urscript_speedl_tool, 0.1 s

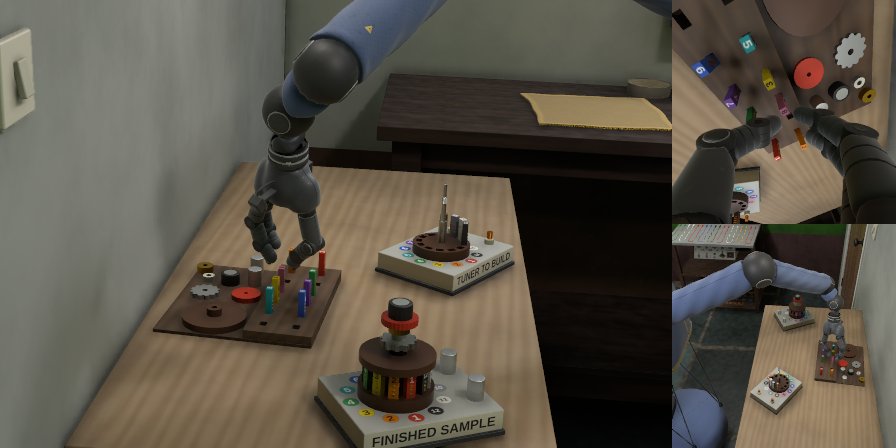R -54 635 1643, 0 95 32, -78 -20 59, 22, tips 0 -14 177, 15 21 178, -15 39 178. Base. Camera 718, 1 33 94, 100 -4 0

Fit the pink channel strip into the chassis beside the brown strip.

speedl(in_tool([0.018, 0.001, 0.057, -0.05, 0.04, -0.16]), a=5)
rq_move(220)
set_thumb([0.000, 0.000, 0.000])
set_index([0.000, 0.000, 0.000])
set_middle([0.000, 0.000, 0.000])
set_base([0.000, 0.000, 0.00])
